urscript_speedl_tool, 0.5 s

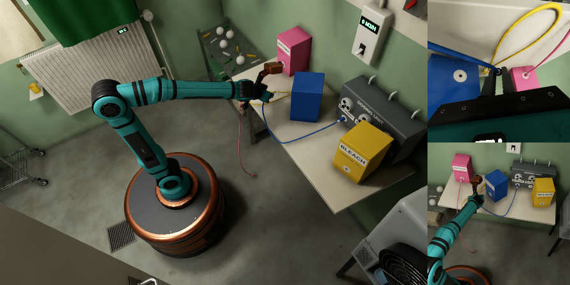R 88 1012 975, 52 70 48, -68 0 73, 14. Base. Camera 1888, -15 80 57, 98 19 0

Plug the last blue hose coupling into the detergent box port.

speedl(in_tool([-0.006, -0.019, -0.013, 0.46, 0.02, 0.44]), a=5)
rq_move(255)
set_base([0.000, 0.000, 0.000])
